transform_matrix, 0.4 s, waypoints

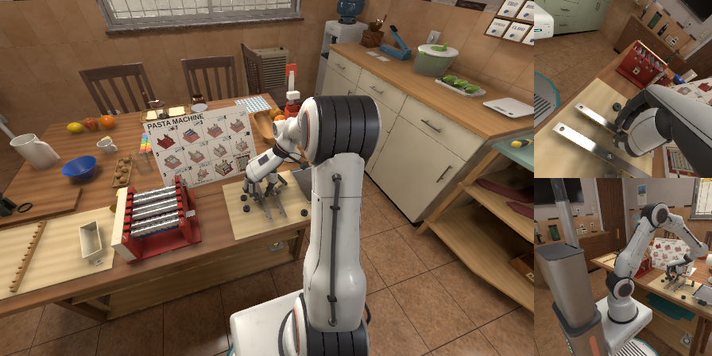R 560 -20 49, -1 0 -100, -1 100 0, 18, tips 21 46 177, 33 86 178, 9 86 178, -14 57 94, -30 55 85. Base. Head -18 46. Camera 18 132 725, 66 -21 -72, -30 -95 0
matrix: -1.000 -0.007 -0.005 0.560 -0.007 1.000 0.000 -0.020 0.005 0.000 -1.000 0.049; gripper: 0.018; thumb: 0.021 0.046 0.177; index: 0.033 0.086 0.178; middle: 0.009 0.086 0.178; ring: -0.014 0.057 0.094; little: -0.030 0.055 0.085
base: 0.000 0.000 0.000
head: -0.308 0.800

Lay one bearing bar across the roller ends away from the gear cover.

matrix: -1.000 -0.008 -0.004 0.560 -0.008 1.000 0.000 -0.020 0.004 0.000 -1.000 0.037; thumb: 0.021 0.047 0.176; little: -0.030 0.056 0.085
head: -0.306 0.801
